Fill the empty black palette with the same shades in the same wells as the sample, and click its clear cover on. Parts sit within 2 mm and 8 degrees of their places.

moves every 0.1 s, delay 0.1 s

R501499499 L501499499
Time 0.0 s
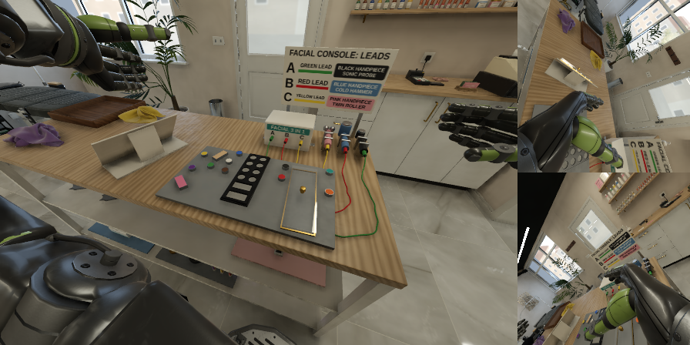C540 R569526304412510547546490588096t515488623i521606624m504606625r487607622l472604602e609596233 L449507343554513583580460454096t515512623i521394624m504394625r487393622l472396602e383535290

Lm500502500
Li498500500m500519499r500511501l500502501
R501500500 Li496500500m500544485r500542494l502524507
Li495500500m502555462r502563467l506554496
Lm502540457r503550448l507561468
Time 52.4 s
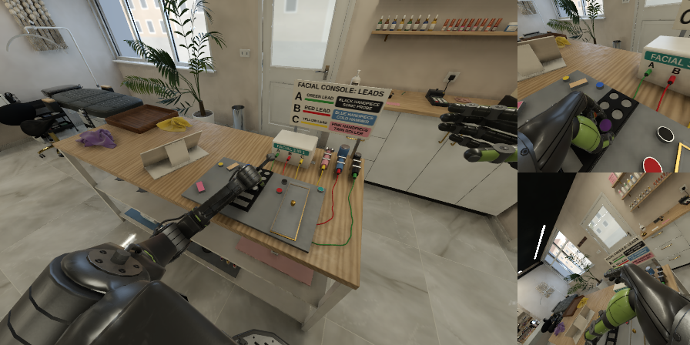C540 R569526304412510547546490588096t515488623i521606624m504606625r487607622l472604602e609596233 L498632390542586528555500417014t515474625i515432626m506456573r490460565l479461559e435614308

Lt500496499i500504499
Lt500491498i501508498m500500499r500500498l500500499
Lt500486497i501511497m500500497r500500497l501500497
L499502498
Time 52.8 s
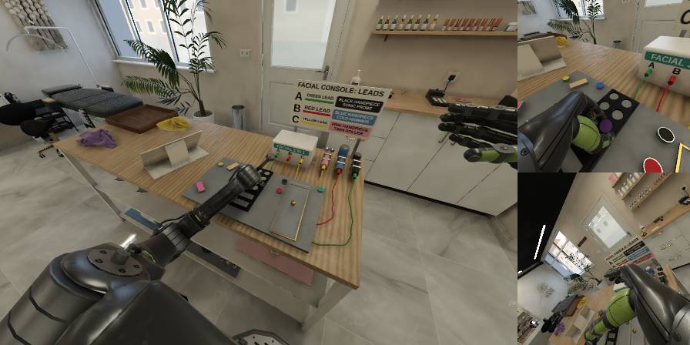C540 R569526304412510547546490588096t515488623i521606624m504606625r487607622l472604602e609596233 L498632390542586528555500417013t516474625i515435625m506456573r490460565l478461559e435614308

L498502498t500486497i501511497m500500497r500500497l501499497
L497502498m500500497r500500497
Lt500489498i501508498l500500498
Lt500496499i501503499m500500501r500500501l500501500
L498501498t500501500i500499500l500500501
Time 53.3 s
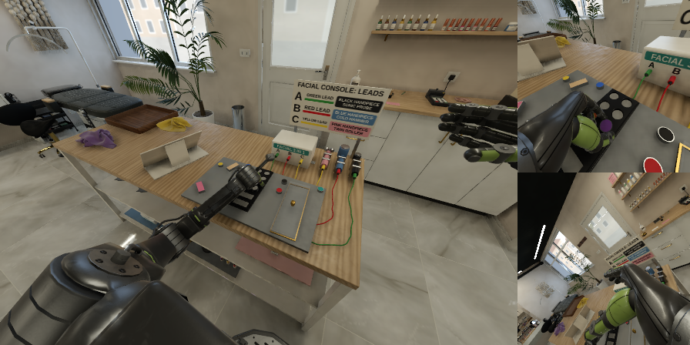C541 R569526304412510547546490588096t515488623i521606624m504606625r487607622l472604602e609596233 L498632390543586528555500417012t516473625i515435625m506456569r490460561l479460555e435614308

Lt499503499i500497500m500500502l500500502
L499500498t499504499i500496500r500500501
Lt499503500i499496500
hold
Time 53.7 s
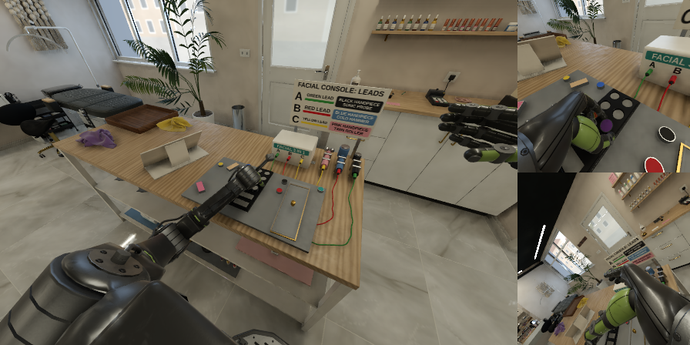C541 R569526304412510547546490588096t515488623i521606624m504606625r487607622l472604602e609596233 L498632390542586528555500417016t516476624i516433625m506456571r490460562l479460557e435614308

hold
Li499497501
L499496500
L499489500
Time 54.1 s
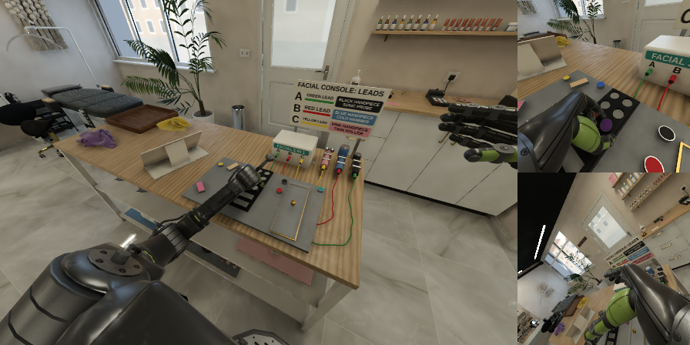C540 R569526304412510547546490588096t515488623i521606624m504606625r487607622l472604602e609596233 L498632390542586528555500417018t516478625i515432625m506456571r490460563l479460557e435614308

L501486498
L504490493i500501500m500500502r500500502l500500501
L507495490t499499500l500500502
L508499490m500500502r500500502
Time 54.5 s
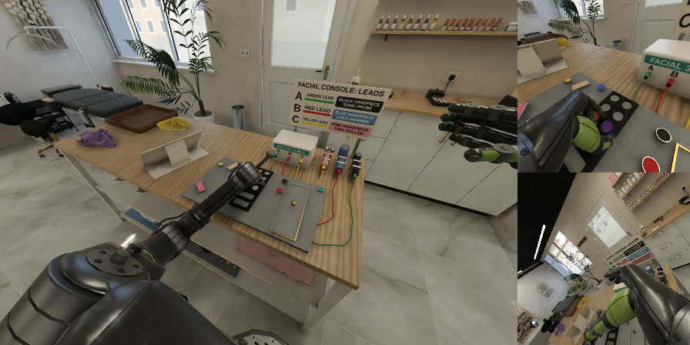C541 R569526304412510547546490588096t515488623i521606624m504606625r487607622l472604602e609596233 L499628388542586528555500417019t516478625i515429626m506456572r490460564l478460557e436613308

L507501493r500500502
L504503496m500500501
L501504498l501501501
L499504499
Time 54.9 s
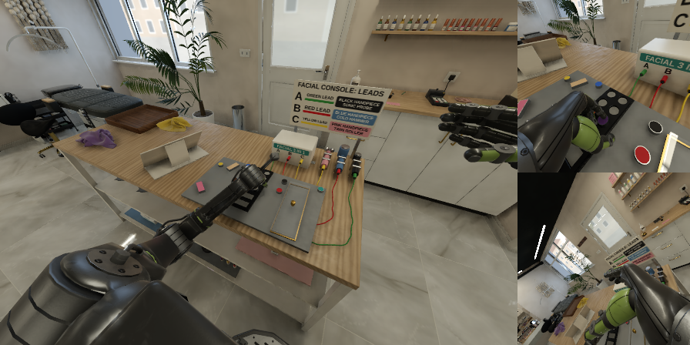C541 R569526304412510547546490588096t515488623i521606624m504606625r487607622l472604602e609596233 L501629386542586528555500417018t515477625i515430626m506457573r490460566l478460559e437614308

L499503499
L499504499
L499504499
L498504498
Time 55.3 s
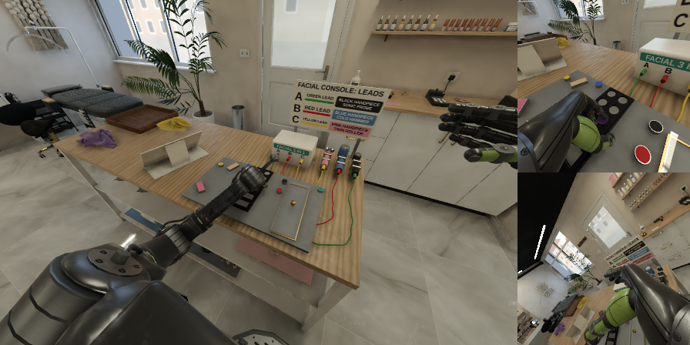C540 R569526304412510547546490588096t515488623i521606624m504606625r487607622l472604602e609596233 L501630386542586529555500417018t515477625i515431626m506457574r490460566l479461560e437615308

L498503498i499499500
L498501498i499499499
L497498501
L494495506
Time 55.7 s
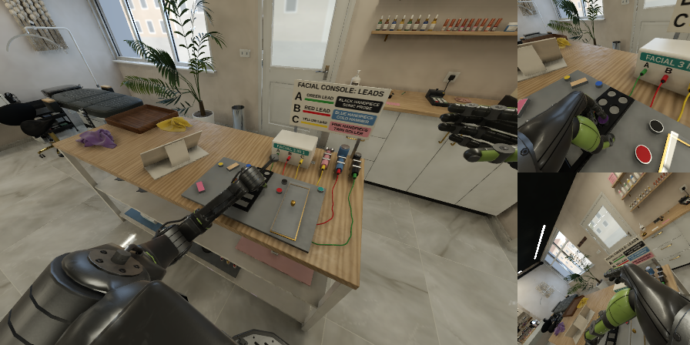C540 R569526304412510547546490588096t515488623i521606624m504606625r487607622l472604602e609596233 L501630386542586528555500417018t515477625i515430625m506456574r490460566l479461560e437615307

L492493509
L492494508i500500501e496494506
L495496505e497495505
L498497502
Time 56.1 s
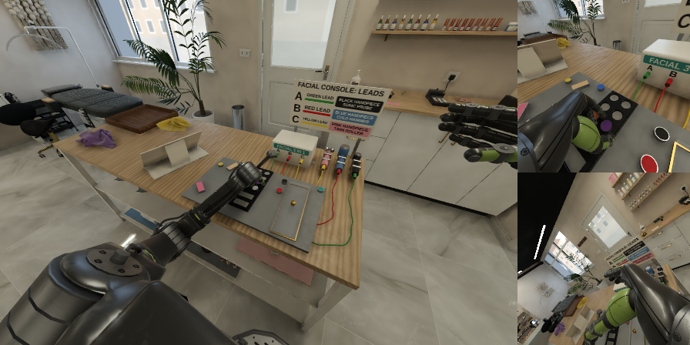C541 R569526304412510547546490588096t515488623i521606624m504606625r487607622l472604602e609596233 L498628389542586528555500417019t515477625i515430625m506456574r490460566l479461560e435613309

hold
hold
hold
L499501500t500501500i500499500
L499504501
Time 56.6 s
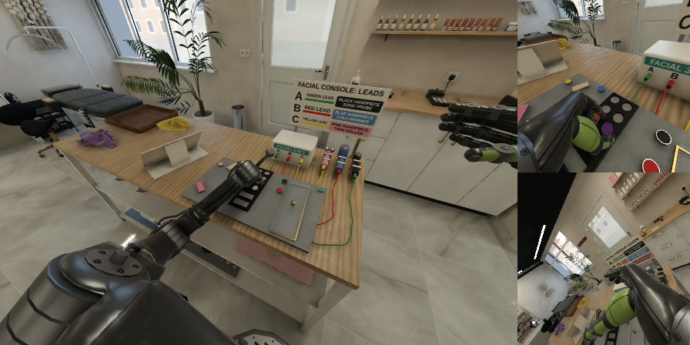C541 R569526304412510547546490588096t515488623i521606624m504606625r487607622l472604602e609596233 L498627390542586528555500417019t515477625i515429626m506456574r490460566l479461560e435612310

L500506501
L500506500
L500504499
L500502499t500493500i500506500
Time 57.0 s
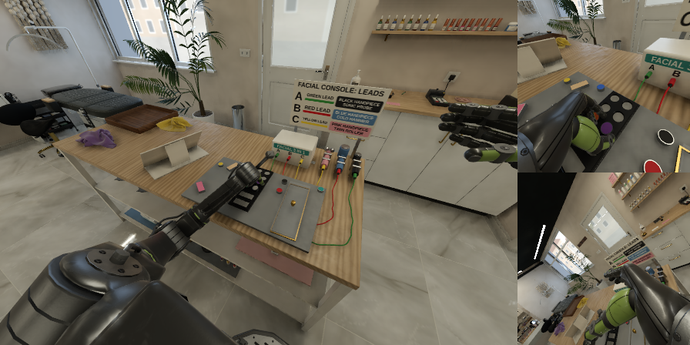C541 R569526304412510547546490588096t515488623i521606624m504606625r487607622l472604602e609596233 L498630390542586528555500417020t515478625i515429626m506456574r490460566l479461560e435613309

L500501499
L499501499t500493500i500507500
Lt500497499i500503499
Lt501493498i501506498m500500499r500500498l500499499
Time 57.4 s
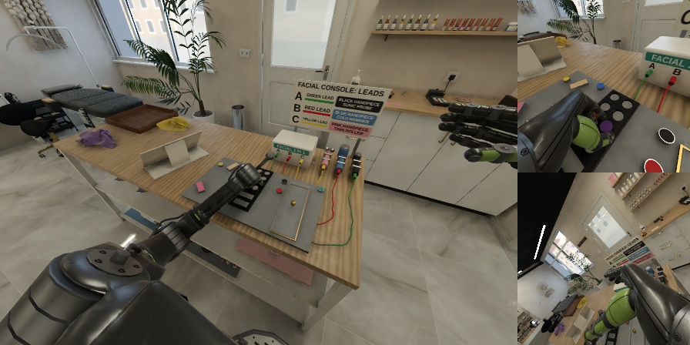C541 R569526304412510547546490588096t515488623i521606624m504606625r487607622l472604602e609596233 L498631390542586528555500417012t515472625i515434626m506456574r490460566l479461560e435613308

Lt500490497i501509497m500500497r500500497l500500497
Li501508498
Lt500492498m500500497r500500497l501500497
Lm500500497r500500497
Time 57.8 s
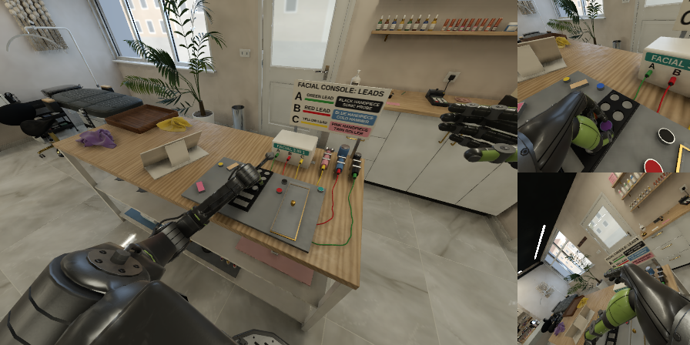C540 R569526304412510547546490588096t515488623i521606624m504606625r487607622l472604602e609596233 L498631390542586528555500417007t516470624i516439624m507456571r490460564l479461557e435613309

Lt500495499i500504499m500500498r500500498
L499500499t500498500i500501500m500500501r500500501l500500501
L499499499t500501500i500499500r500500502
L500499499t500503500i500496500
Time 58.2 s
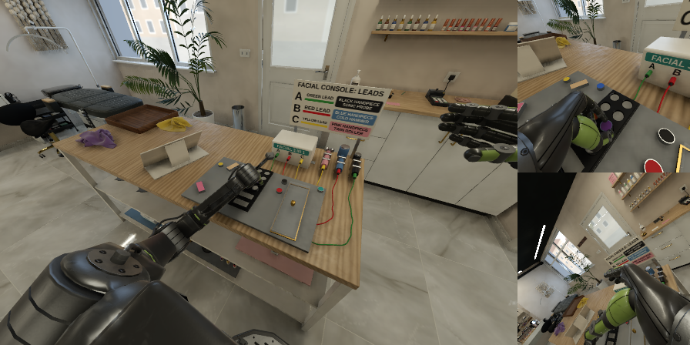C540 R569526304412510547546490588096t515488623i521606624m504606625r487607622l472604602e609596233 L498631390542586528555500417008t516470624i516439625m507456570r491460562l479461556e435613309

L500498499t500504500i500495500
hold
L500496499t500504500i500496500m500500501
L500491499i499496501m500500502r500500502l500500502
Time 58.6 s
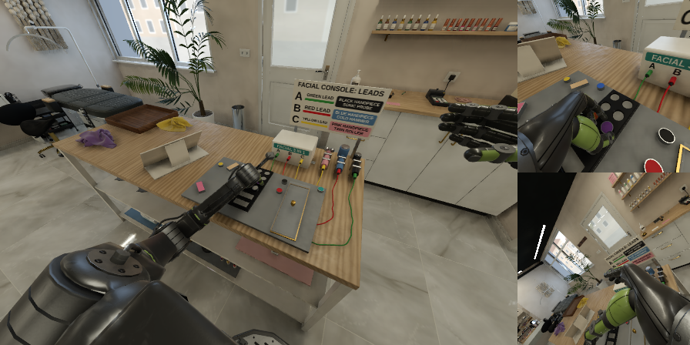C541 R569526304412510547546490588096t515488623i521606624m504606625r487607622l472604602e609596233 L498631390542586528555500417013t516474624i516434624m507456571r491460563l479461557e435613308

L500488498t499503500i499496501
L497488495500505501500i499497501m500500502
L494490490500510501500l500500501
L491494485500513500500t500501500i500499500r499500501
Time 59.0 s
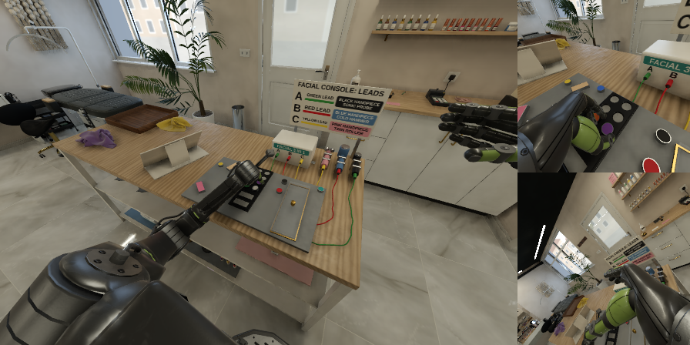C541 R569526304412510547546490588096t515488623i521606624m504606625r487607622l472604602e609596233 L497627389542587527553500415019t515477624i515430626m507456573r491460565l479461559e434612309

L489497482500515499500
L490499483501514499500e469492491
L492501486501512500500m500500501
L496502491500507500500
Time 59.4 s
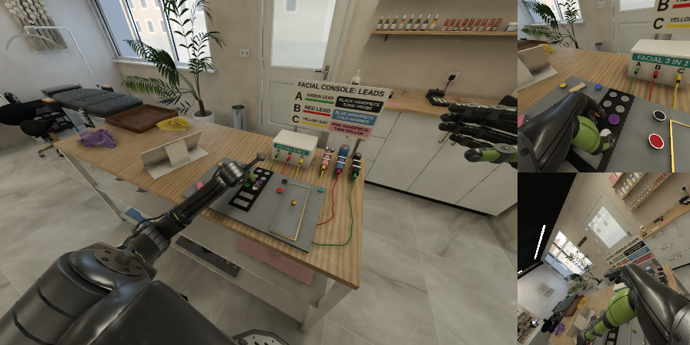C541 R569526304412510547546490588096t515488623i521606624m504606625r487607622l472604602e609596233 L494626382547586518534501406020t515478624i515429626m507456574r490460566l479461559e422610306

L499501497
hold
hold
L500499499
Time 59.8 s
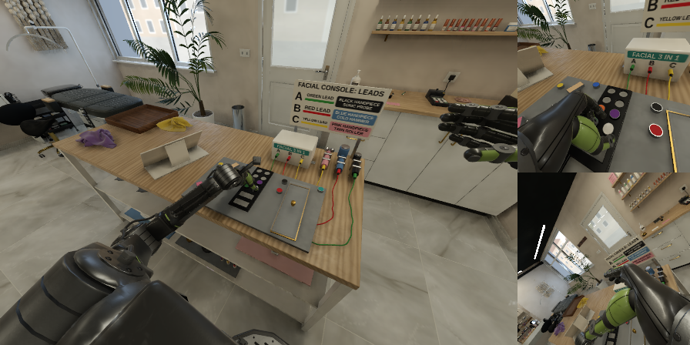C541 R569526304412510547546490588096t515488623i521606624m504606625r487607622l472604602e609596233 L493627380548586515528500404020t515478624i515428626m507456574r490460566l479461559e418609304

hold
L500500499
L501503500
L501506501
L501508501
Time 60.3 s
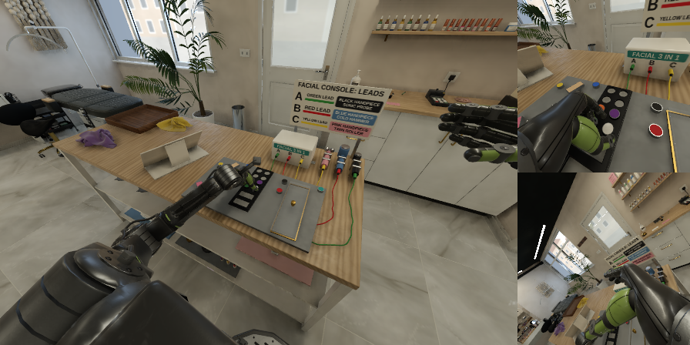C541 R569526304412510547546490588096t515488623i521606624m504606625r487607622l472604602e609596233 L493628380548586515528500404020t515478624i515428626m507456574r490460566l479461559e418609304

L500509500
L500508499
L500505499
hold
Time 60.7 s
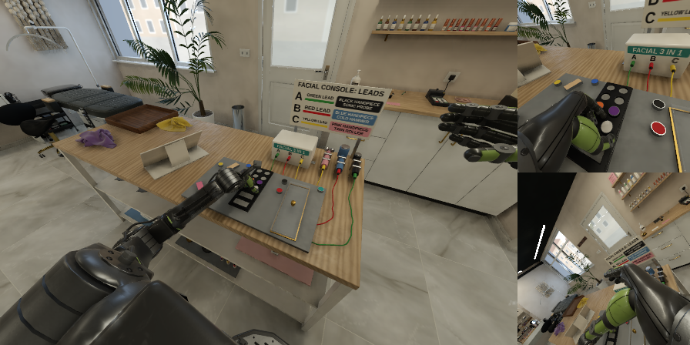C541 R569526304412510547546490588096t515488623i521606624m504606625r487607622l472604602e609596233 L493632381549586515528500404020t515478624i515428626m507456574r490460566l479461559e419610303

hold
Lt499495500i500506500
L500501499t499490500
Lt499495500i500506500
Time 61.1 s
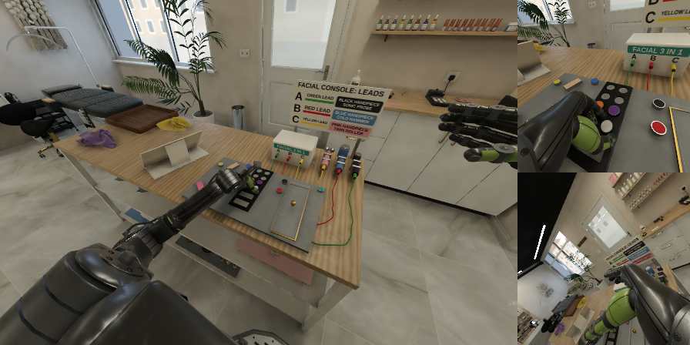C540 R569526304412510547546490588096t515488623i521606624m504606625r487607622l472604602e609596233 L493632381549586515528500404017t516476624i515431626m507456574r490460566l479461559e419610303

Lt499495500i500506500
Lt499497499i500504499
Lt499493498i501507498m500500498r500499498l500500498
Lt499490497i501508497m500500497r500500497l501500497
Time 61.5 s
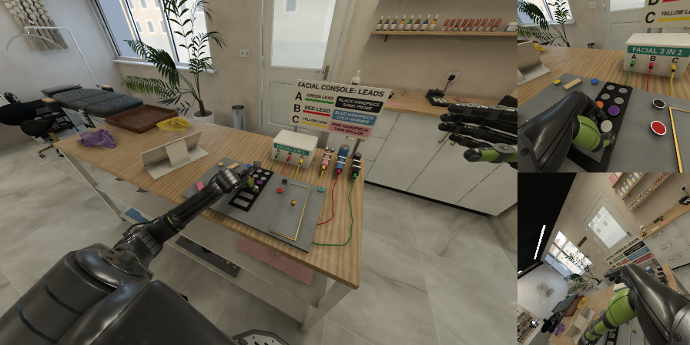C540 R569526304412510547546490588096t515488623i521606624m504606625r487607622l472604602e609596233 L493632381549586515528500404012t516473625i515435626m507456574r490460566l479461559e419610303

Li501508498m500500497
Lm500500497r500500497l501499497
Li501508498m500500497r500500497
Lm500500497l500500498
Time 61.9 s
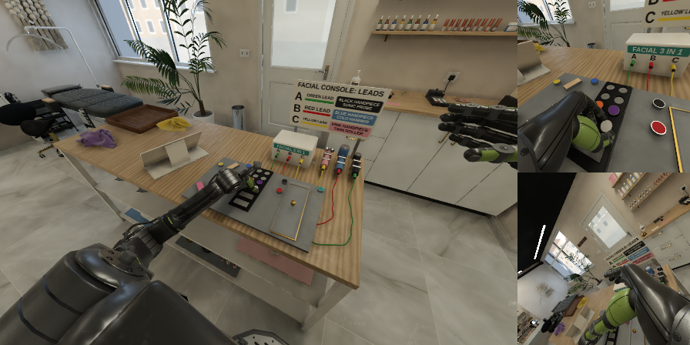C540 R569526304412510547546490588096t515488623i521606624m504606625r487607622l472604602e609596233 L493632381549586515528500404011t517473624i515436625m507456569r490460561l479460555e419610303

Lm500500497r500499497l500500498
hold
Lm500500497r500499497l500499498
L499499499
L499498499m500500497r500499498l500499498
Lt499492498i501507498l500499499
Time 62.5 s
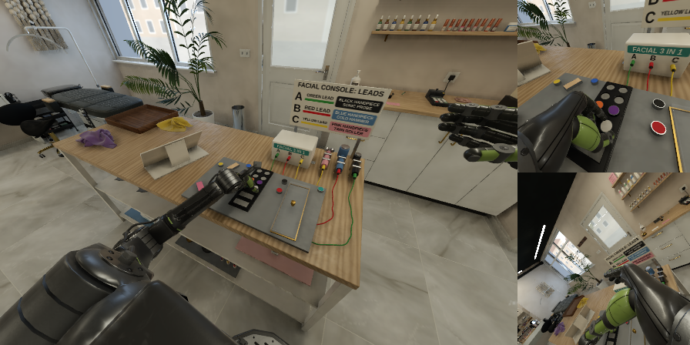C540 R569526304412510547546490588096t515488623i521606624m504606625r487607622l472604602e609596233 L493632381549586515528500404011t516472624i515436625m507456566r490459558l478459552e419610303

L499498500t499495499i500504499r500498500
L498498499i501504499m499500502r500499502l501500502
Lt500495499
L499499499m500500503r500501502l501501502
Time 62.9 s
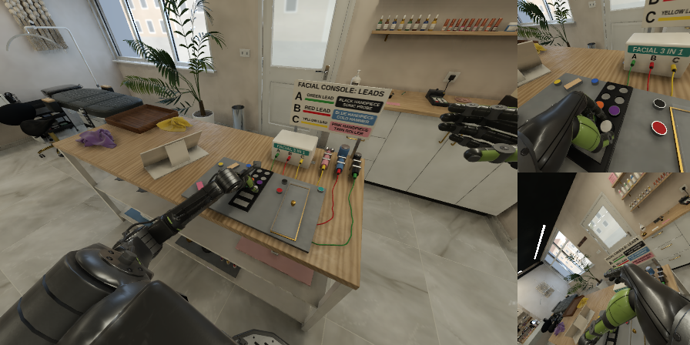C541 R569526304412510547546490588096t515488623i521606624m504606625r487607622l472604602e609596233 L493632381548586515528500404012t516473624i515435625m506456565r490458558l478459552e419610303

L499500500t500496499i500504499
Lt500499500i500501500m500500499r500500499l500500499
Lt500501500i500499500
Lt500503500i500496500
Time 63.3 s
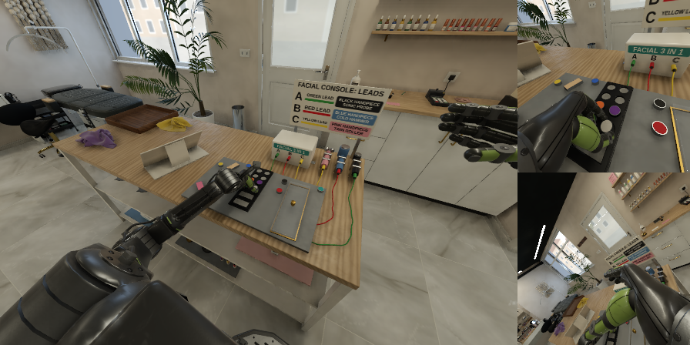C540 R569526304412510547546490588096t515488623i521606624m504606625r487607622l472604602e609596233 L493632381549586515528500404012t516473624i515435625m507456566r490458559l479459553e418610303

hold
L500499499t499502500
Lt499502500
hold
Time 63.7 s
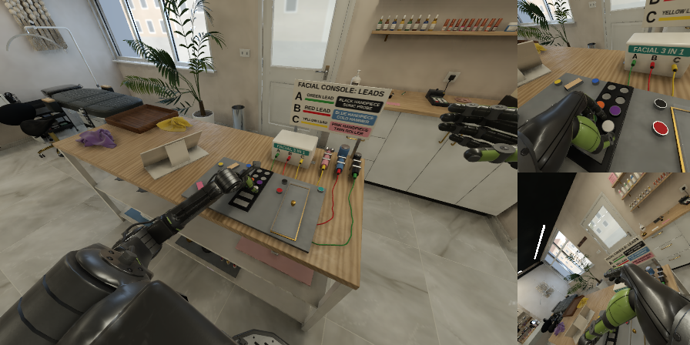C541 R569526304412510547546490588096t515488623i521606624m504606625r487607622l472604602e609596233 L493632381548586515529500404016t517475624i515431625m506456565r490458558l479459552e419610303

L500498498t499502500
hold
L500498499t499500500i500499500m500500501r500500501l500500501
Lm500500505r500502503l500500503
